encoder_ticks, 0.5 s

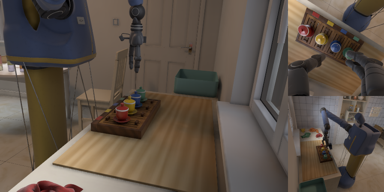R joints 118 47 -115 139 -73 9 68, 521 -221 268, 0 0 -100, -35 94 0, 62, tips 0 -43 177, 15 42 178, -15 42 178. Torso joints 757. Base. Camera 761 -1348 475, -16 94 -30, 98 18 4
3394,2583,738,3628,1213,2156,2826,62,0,-43,177,15,42,178,-15,42,178,757,0,0,2048

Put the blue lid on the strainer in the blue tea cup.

3408,2580,730,3628,1219,2169,2827,63,0,-43,177,15,42,178,-15,42,178,757,0,0,2048
